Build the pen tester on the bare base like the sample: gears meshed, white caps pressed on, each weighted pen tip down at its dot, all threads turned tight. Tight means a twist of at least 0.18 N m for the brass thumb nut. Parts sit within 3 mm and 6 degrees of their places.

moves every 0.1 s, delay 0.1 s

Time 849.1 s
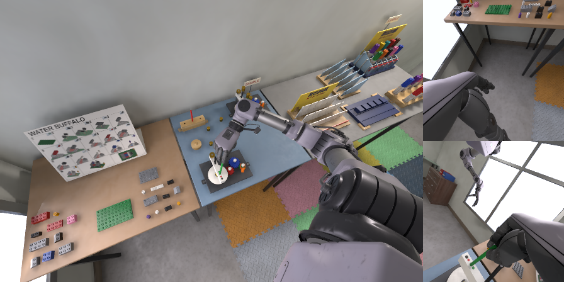C560 R514673327483593469441465427001t515538625i521556626m505552626r489541561l473538555e597623315 L472701165554584502578451461096t515512623i526395624m505394625r484394622l460398603e518611103 E447560

R493501484516500493500
R493504484515500494500
R494512487512500495500
R496520491509500497500
R497520496
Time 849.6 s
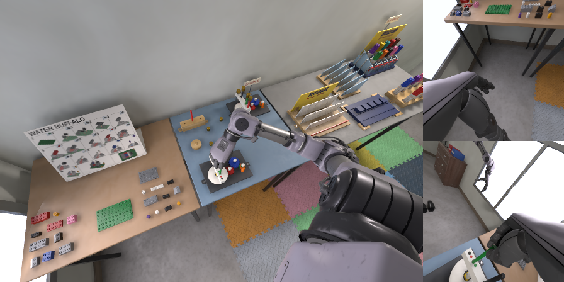C560 R511677321494600492439491422001t515538625i521556626m505552626r489541561l473538555e596631305 L472701165554584502578451461096t515512623i526395624m505394625r484394622l460398603e518611103 E447560

R499515499
R500507501
hold
hold
Rt500503499
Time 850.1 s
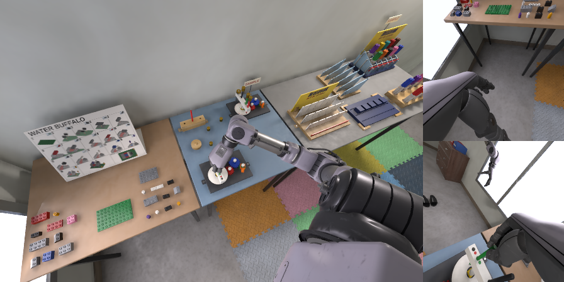C560 R511682321495600495439493421001t515538625i521556626m505552625r489541561l473538555e594635302 L472701165554584502578451461096t515512623i526395624m505394625r484394622l460398603e518611103 E447560

R500500500500501500500t500501500i500499500m500499500
Rt500499500i500501500m500501500
R500500500500500500500
Rt500499500i500501500m500501500
Rt500499500i500502500m500502500
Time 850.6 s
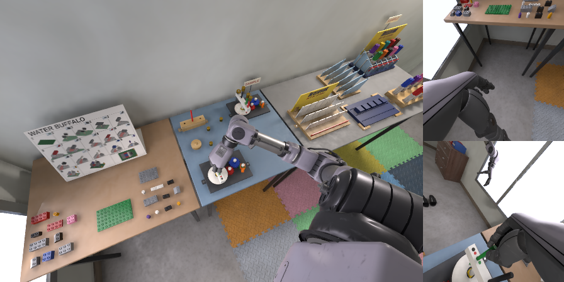C560 R511682321495600495438493422004t515536625i521557626m505553626r489541561l473538555e594635302 L472701165554584502578451461096t515512623i526395624m505394625r484394622l460398603e518611103 E447560

Rt500497500i500504500m500504500
R500498500t500494500i501506500m500509500r500500501l500500501
R500489500t500494500m500509500r500499503l500499503
R499480502500501500500t500501500i500499500m500501500r500499504l500499503
R495481513500506500500t500500499i500500499m500501500l500500503
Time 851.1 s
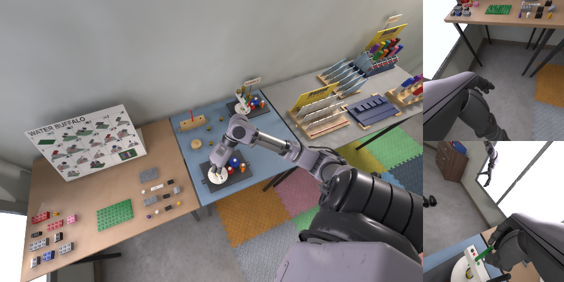C560 R510678321495600495438493422016t515531625i522562626m505562626r489540564l473538558e596632305 L472701165554584502578451461096t515512623i526395624m505394625r484394622l460398603e518611103 E447560

R490488524500512500500t500497500i500503500m500504500r500500502l500500502
R487493531500517500500t500496500i500504500
R486496532500519500500
R486497532500519500500
R485497531500519501500
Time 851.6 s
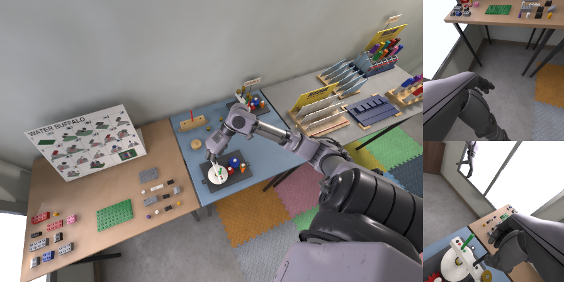C560 R504674335494600496419493442022t515528625i522565626m505565626r489540566l473538559e593629311 L473701165554584502578451461096t515512623i526395624m505394625r484394622l460398603e518611103 E447560

R486498531500519501500
R486498532500519500500
R486499532500519500500
R485499531500519501500
R486500531501519501500
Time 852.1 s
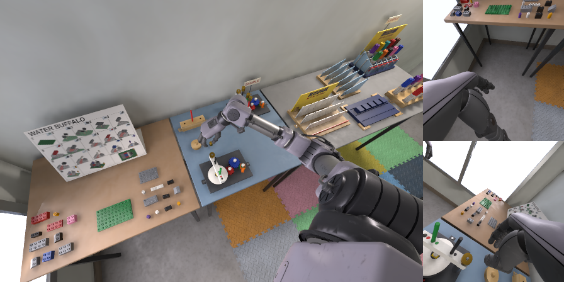C560 R497673352492600497404492472022t515528625i522565626m505566626r489540566l473538559e587631312 L472701165554584502578451461096t515512623i526395624m505394625r484394622l460398603e518611103 E447560

R486500531501519500500
R486500532501519500500
R486501531500518501500
R487501530500518501500
R486501531501519500500
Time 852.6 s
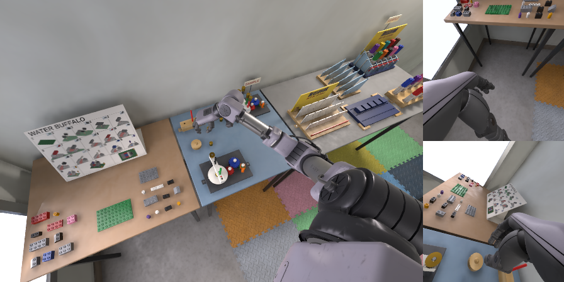C560 R490673368491600500401491505022t515528625i522565626m505566626r489540566l473538559e576635312 L473701165554584502578451461096t515512623i526395624m505394625r484394622l460398603e518611103 E447560

R485502531501520500500
R485503532501520500500
R486503531501519500500
R486503532501519500500
R486503531501519500500
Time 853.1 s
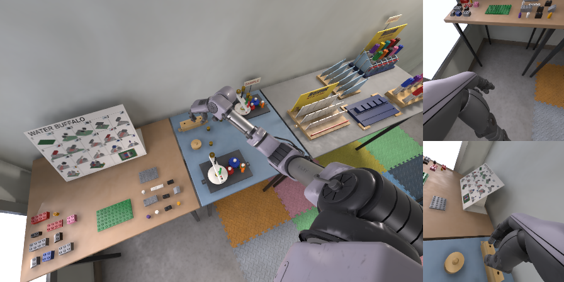C560 R483674384491600503408491538022t515528625i522565626m505566626r489540566l473538559e560637313 L472701165554584502578451461096t515512623i526395624m505394625r484394622l460398603e518611103 E447560

R486504530501519500500
R486505530501519500500
R485507531501519500500
R486508531501519500500
R486509530501519500500
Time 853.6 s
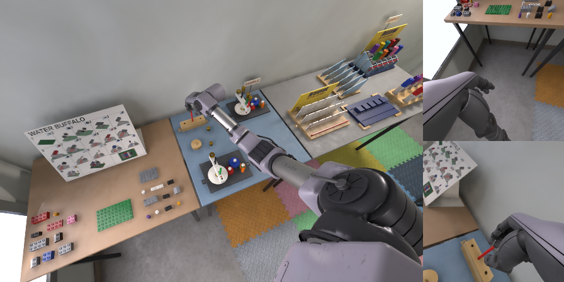C560 R476677400492600506426490566022t515528625i522565626m505566626r489540566l473538559e542634315 L472701165554584502578451461096t515512623i526395624m505394625r484394622l460398603e518611103 E447560

R488510526501517500500
R491510520501513500500
R495508511501508499500
hold
hold
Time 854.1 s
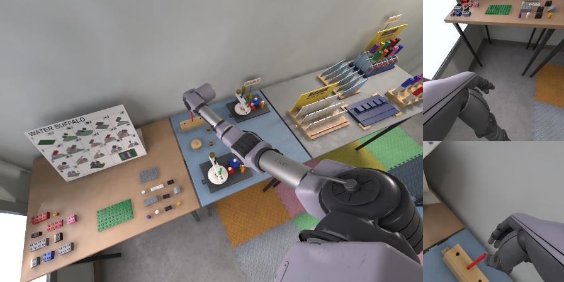C560 R472681409494600508440490579022t515528625i522565626m505566626r489540566l473538559e530628317 L472701165554584502578451461096t515512623i526395624m505394625r484394622l460398603e518611103 E447560

hold
R501511499
R501521498
R501524497
R500518499
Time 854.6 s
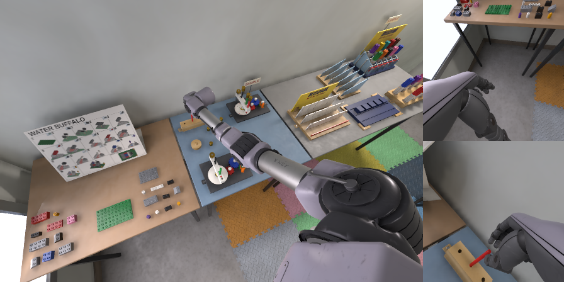C560 R472687408494599508440490579022t515528625i522565626m505566626r489540566l473538559e529628316 L472701165554584502578451461096t515512623i526395624m505394625r484394622l460398603e518611103 E447560

R500510500
hold
R500500500
hold
R499500500
hold
R499500500
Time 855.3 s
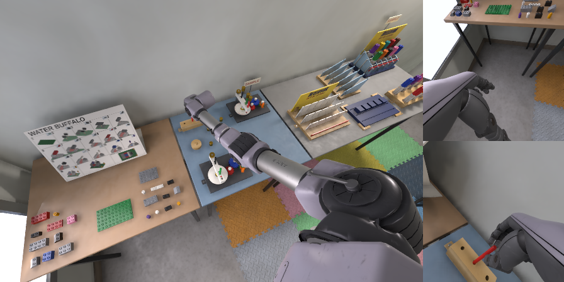C560 R472690408494599508440490579022t515528625i522565626m505566626r489540566l473538559e528627316 L472701165554584502578451461096t515512623i526395624m505394625r484394622l460398603e518611103 E447560

R499500501t500503500i500497500m500497500
Rt500507500i499494500m500494500
Ri499494500
Rt500506500i499493500m500494500
Rt500505500i499493500m500494500
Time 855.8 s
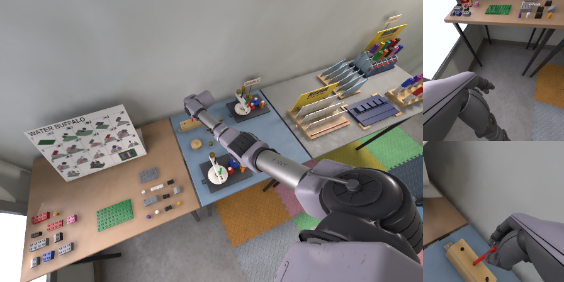C560 R472690409494599508440490579010t515535625i522559626m505560626r489540566l473538559e528627317 L472701165554584502578451461096t515512623i526395624m505394625r484394622l460398603e518611103 E447560

Rt500505500i499493500m500494500
Rt500506499m500494499
Rt501504498i500496498m500498498
R500499500t501506498m500498498r500500498l500500498
R500490499r500500497
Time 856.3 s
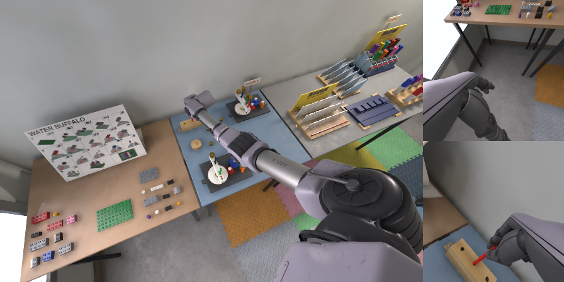C560 R472690408494599508440490579002t515537625i521553626m505555625r489540566l473538559e528627317 L472701165554584502578451461096t515512623i526395624m505394625r484394622l460398603e518611103 E447560

R500479500t501505498r500500497l500500497
R501473500r500500497
R501472499500499501500
R504474490500495501500r500501498l500501499
R507478480500490500500
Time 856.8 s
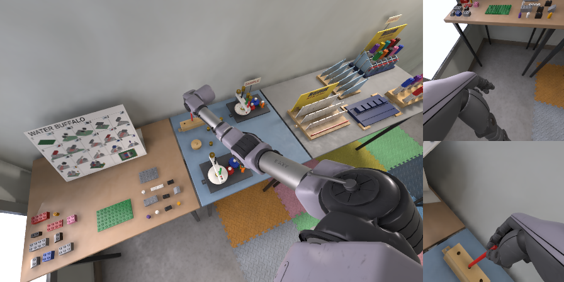C560 R472679408493599508439489579001t515538624i521554626m505555625r489540561l473538556e534630316 L472701165554584502578451461096t515512623i526395624m505394625r484394622l460398603e518611103 E447560

R510484469500485500500
R510488464500482500500
R509490462500480500500
R508491461500479500500
R507492461500480500500
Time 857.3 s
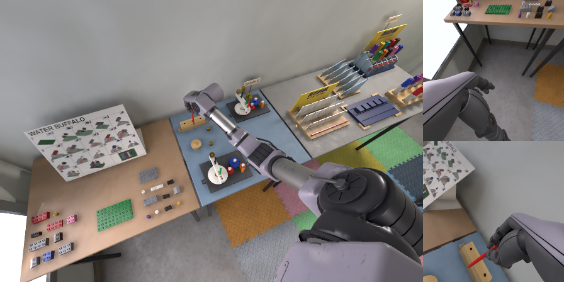C560 R476671391491599508420489558001t515538624i521554626m505555625r488541560l473539555e551638311 L472701165554584502578451461096t515512623i526395624m505394625r484394622l460398603e518611103 E447560

R507494461500480500500
R506494460499480501500
R506495462499481501500
R506495462499481501500
R506495461499480500500
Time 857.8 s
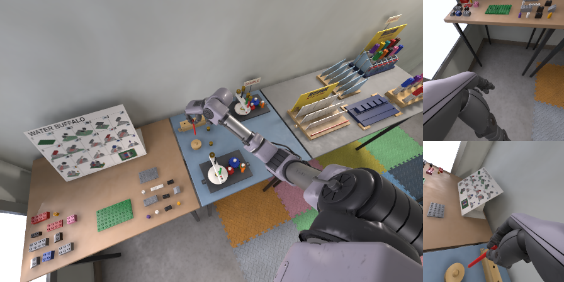C560 R480668371489599505405488528001t515538624i521554626m505555625r488541560l473539555e565640308 L472701165554584502578451461096t515512623i526395624m505394625r484394622l460398603e518611103 E447560

R507496460499480500500
R507496460500480501500
R508497461500480501500
R509497461499480500500
R510497462499481500500t499504499l500500499
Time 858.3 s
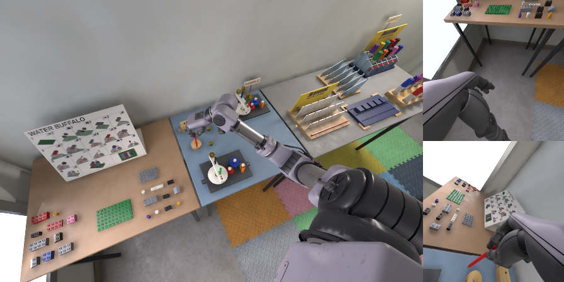C560 R483665351487599502401487494001t515538624i521554626m505555625r488541560l473539555e576640306 L473701165554584502578451461096t515512623i526395624m505394625r484394622l460398603e518611103 E447560

R511497462499480501500
R513497462499480501500
R515497463499480500500
R518498465499480500500
R521499467499480501500
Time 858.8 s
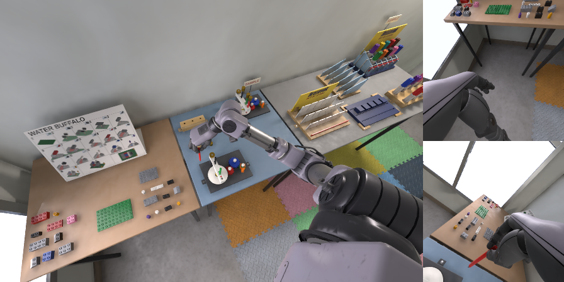C560 R490664331487599497409487461002t514538624i521553625m505555625r488541560l473538554e586636306 L472701165554584502578451461096t515512623i526395624m505394625r484394622l460398603e518611103 E447560

R525499470499481501500
R528499474499481501500t501505499
R532500479499481500500
R534501484499481500500
R533502489499483500500
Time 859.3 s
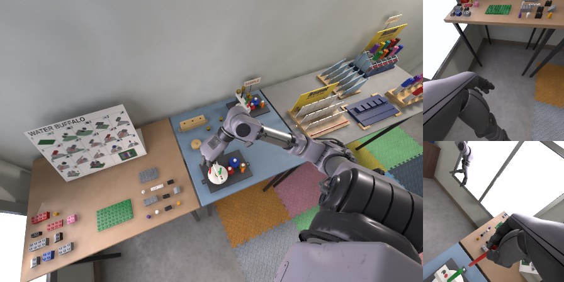C560 R503663317488599492427486433001t514538624i521554625m505555625r488541560l473538554e602622312 L472701165554584502578451461096t515512623i526395624m505394625r484394622l460398603e518611103 E447560

R528502494499486501500
R516501498500492501500
R506500500500497500500
hold
hold
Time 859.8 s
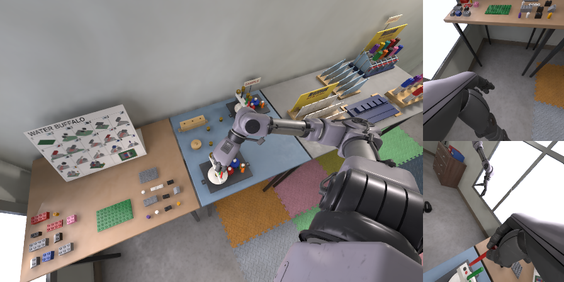C560 R513664315489599490440486422001t514538624i521554625m505555625r488541560l473538554e607610317 L472701165554584502578451461096t515512623i526395624m505394625r484394622l460398603e518611103 E447560

R501507500501500498500
R501513500502500497500
R503514505496500500500
R506510512489500504500
R509508519485500506500
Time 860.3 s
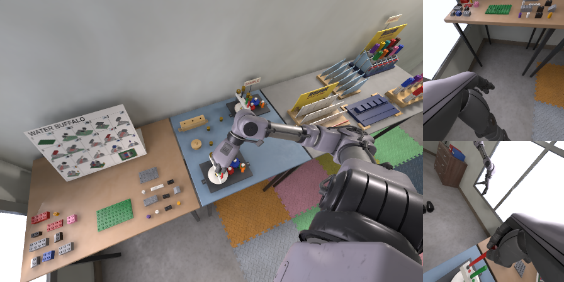C560 R514668315490599487439484422001t514538624i521554625m505555625r488541560l473538554e606615315 L472700165554584502578451461096t515512623i526395624m505394625r484394622l460398603e518611103 E447560

R507508519483500507500
R506508515485500507500
R505507512488500506500
R503507506
R499506500500500499500
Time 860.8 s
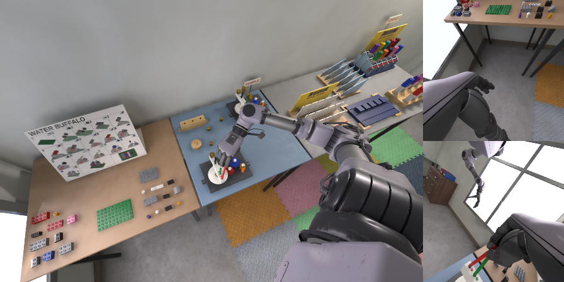C560 R517672323479591463443458430001t514538624i521554625m505555625r488541560l473538554e602618316 L473701165554584502578451461096t515512623i526395624m505394625r484394622l460398603e518611103 E447560

R497504492508500496500
R495501487514500494500
R494501483517500493500
R492503482517500493500
R492511485514500494500
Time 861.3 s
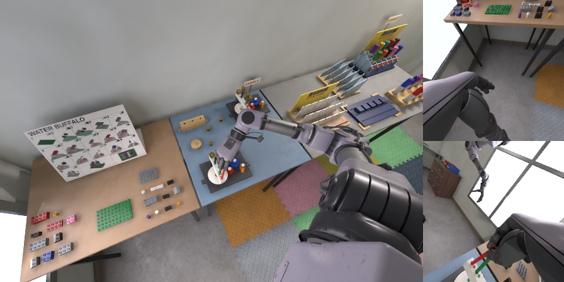C560 R515674318487597481440477423001t514538624i521554625m505555625r488541560l473538554e604620312 L472701165554584502578451461096t515512623i526395624m505394625r484394622l460398603e518611103 E447560

R494519490511500496500
R497521495506501498500
R499516498
R500509500500500499500
hold
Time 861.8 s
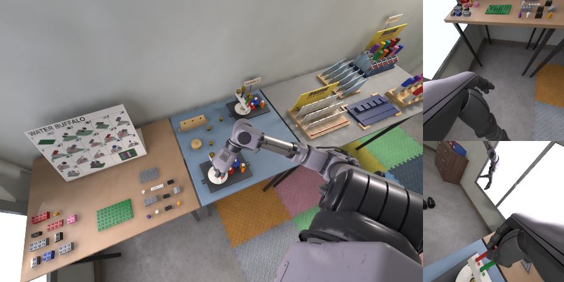C560 R513682315492599493439490422001t514538624i521554625m505555625r488541560l473538554e600632301 L473701165554584502578451461096t515512623i526395624m505394625r484394622l460398603e518611103 E447560

hold
hold
Rt501504499i500498500m500499500
Rt500501500i500499500
Rt500499500i500500499m500500499
Ri500501500m500501500
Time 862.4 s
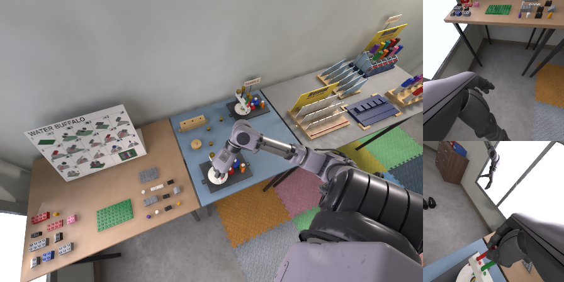C560 R513682315493599493439490422002t514537625i521554626m505555626r488541560l473538554e599632301 L472701165554584502578451461096t515512623i526395624m505394625r484394622l460398603e518611103 E447560

Rt500499500
Rt500499500i500502500m500502500
Rt500497500i500503500m500504500
R500497500t500499500i500501500m500501500
R500488501t500497500i500505500m500503500r500499502l500500502
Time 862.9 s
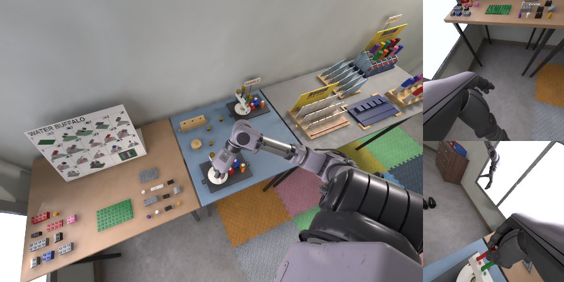C560 R513682315493599493439490422008t514535625i521557626m505559625r488541560l473538554e600632301 L472701165554584502578451461096t515512623i526395624m505394625r484394622l460398603e518611103 E447560

R498479503t500494500i501507500m500506500r500499504l500499503
R488477515501502499500t501491500i501510500m500509500r500499504l500499504
R475480528502504498500t501490500i501511500m500510500r500500503
R465490537502506498500m500507500r500500502
R463501540502507497500l500500501
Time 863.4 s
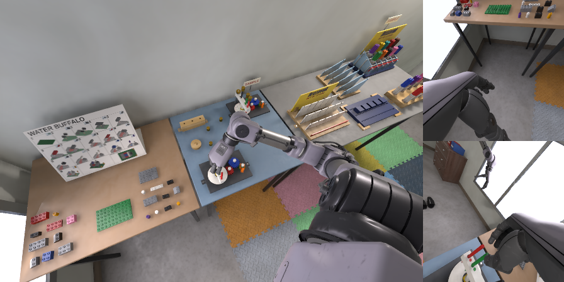C560 R507673323494600495436493424029t515525625i522569626m505569625r489540565l473538559e590633307 L472701165554584502578451461096t515512623i526395624m505394625r484394622l460398603e518611103 E447560

R475515541502507497500
R489527540503506497500
R504533533503506497500
R511532523503505497500
R510520512
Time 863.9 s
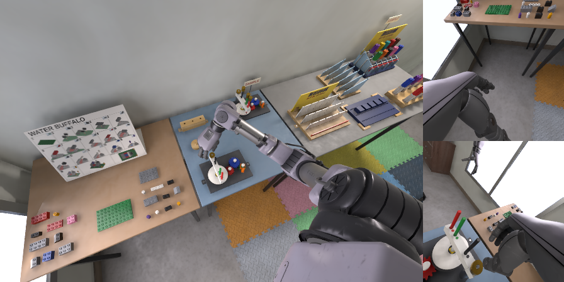C560 R500683342499600498427498431034t515523625i523571626m505571625r489540566l473538559e574639307 L472701165554584502578451461096t515512623i526395624m505394625r484394622l460398603e518611103 E447560

R505508504
hold
hold
R500509500
R500517500
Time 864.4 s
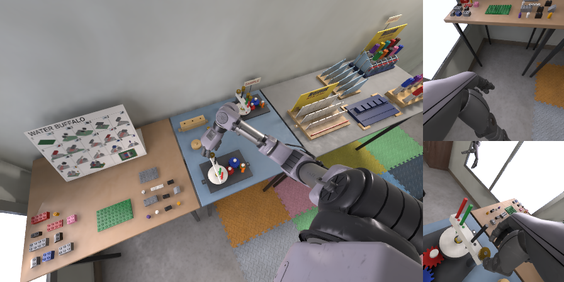C560 R502687344500600500427500432034t515523625i523571626m505571625r489540566l473538559e574639307 L472701165554584502578451461096t515512623i526395624m505394625r484394622l460398603e518611103 E447560

R500519499
R500515499
hold
R500503500
hold
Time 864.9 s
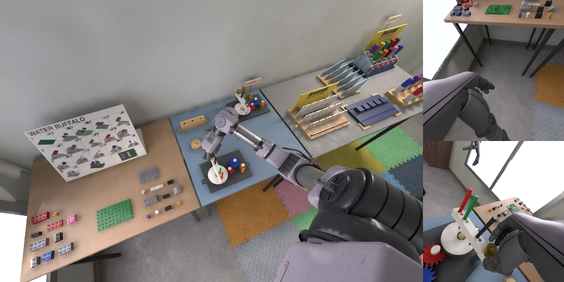C560 R502694344500600500427500432034t515523625i523571626m505571625r489540566l473538559e572641305 L472701165554584502578451461096t515512623i526395624m505394625r484394622l460398603e518611103 E447560

hold
Rt500505500i500495500m500496500
Rt500507500i499494500m500495500
Ri499494500m500495500
Rt500505500i500495500m500495500
Rt500506498i500496499m500498499
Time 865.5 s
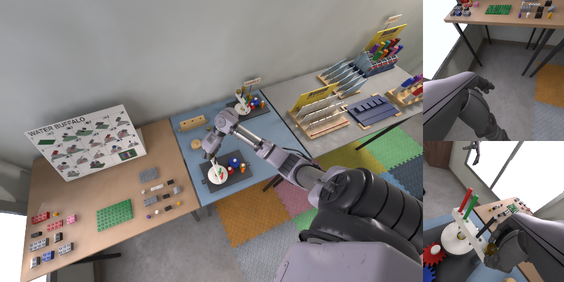C560 R502694343500600500427500432023t515528625i522565626m505565626r489540566l473538559e572641304 L472701165554584502578451461096t515512623i526395624m505394625r484394622l460398603e518611103 E447560

Rt501517495i499492497m500494497r500500498l500500498
R499500501500507500500t502526490i499488495m500490495r500500497
R499499501500518500500t503523492i499489496r500500497l500500497
R499499500500530500500t503524491i499487496m500490496r500500497
R499499500501542500500t504525491m500489496r500500497l500500498
R499499501501545500500t506525491r500500497l500500498
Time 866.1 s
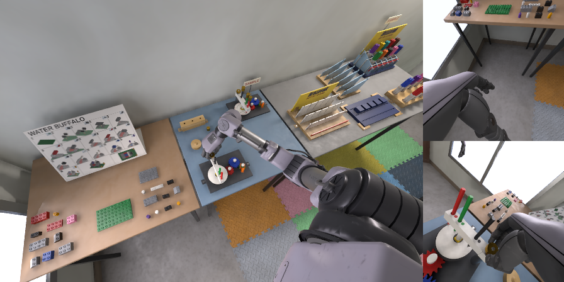C560 R502694343501600499409501457020t512530624i522564625m505565625r489540562l473538556e582641300 L473701165554584502578451461096t515512623i526395624m505394625r484394622l460398603e518611103 E447560

R499499501501538501500
R499499502500526501500t509523493i499489497m500489496r500501497l500501498
R499499503500513501500t510521493i499490497m500490496l500501498
Rt511520493i499491497r500501498l500501498
Rt510519494i499491497m500493497r500501499l500501498
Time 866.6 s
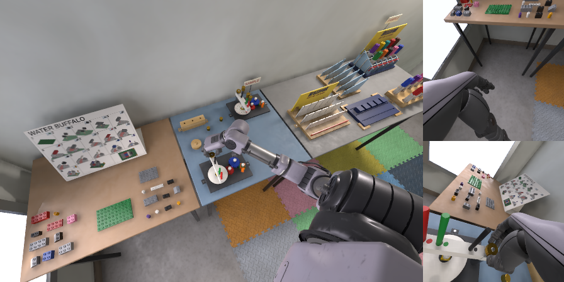C560 R502694344500600500400500504020t512529624i522564625m505563624r488541557l473538553e587643293 L472701165554584502578451461096t515512623i526395624m505394625r484394622l460398603e518611103 E447560

Rt508517495m500496498r500501499
Rt503509498i500495499m500498499
R500500500500501499500t497500500i500500501m500499500r500499501l500499501
R500500500500495499500t497500500i500501500m500499500r500499501
R500500500500484500500t498500500m500500499
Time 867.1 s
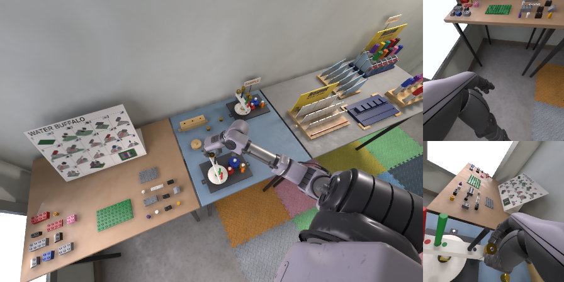C560 R501694344500600500400500504022t514527625i522565626m505564625r488541557l473539552e587643293 L472701165554584502578451461096t515512623i526395624m505394625r484394622l460398603e518611103 E447560

R501500501500470500500t499500499i500501499m500501499
R500500500500457500500i500501500m500501500
R500500500500455500500t503509498i500495499m500498500r500499508l500499506
R500499500500460500500t504518496i499490498m500493499r500499506l500500504
R500499499499474500500t504529490i499485495m500488495r500501502l500501501
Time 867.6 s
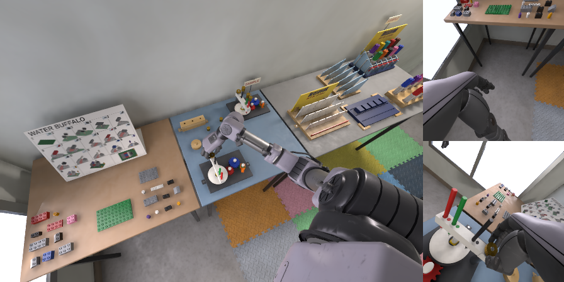C560 R502694344500600501416500446022t514529624i522566625m505565624r489540562l473537556e576641303 L472701165554584502578451461096t515512623i526395624m505394625r484394622l460398603e518611103 E447560

R499499499499488500500t503531488i499483494m500486494r500500497l500500498
R500500498499503500500t502530488m500488495r500500497l500500498
R501500498500517499500r500500497l500501498
R501500498500531499500t502528489i499485495m500491496r500501497l500501498
R500500498500543500500t503525491i499486496m500491496l500501498
